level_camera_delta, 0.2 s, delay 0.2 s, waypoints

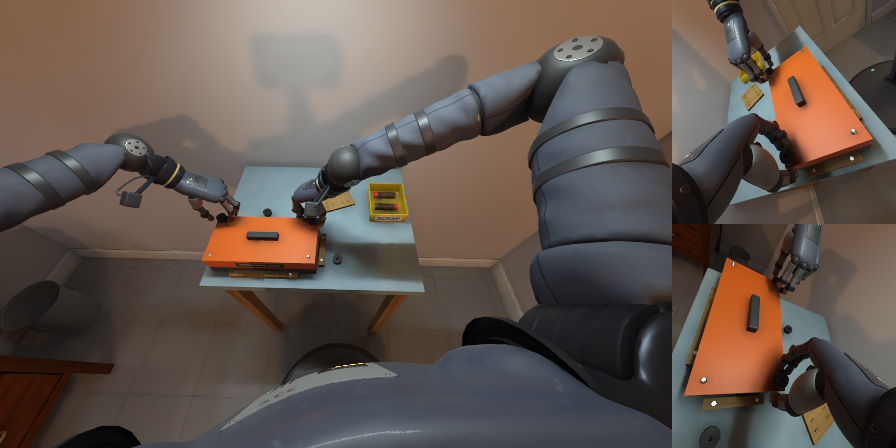R -63 479 353, 7 100 -4, -87 8 49, 34, tips 15 22 125, 24 71 126, 6 71 126, -10 40 65, -22 39 59. L -310 479 361, -8 100 -1, -99 -8 -15, 34, tips 15 -22 125, 24 -71 125, 6 -71 125, -10 -41 63, -22 -39 57. Base. Head -14 55. Camera 563, 0 82 57, 100 0 0

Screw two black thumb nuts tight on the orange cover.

R499500501500446501499t501500500i500500500m500500500r500500501l500500500 L500500499500446500501t500501499i500501500m500499500r500500503l501500502 B501500500
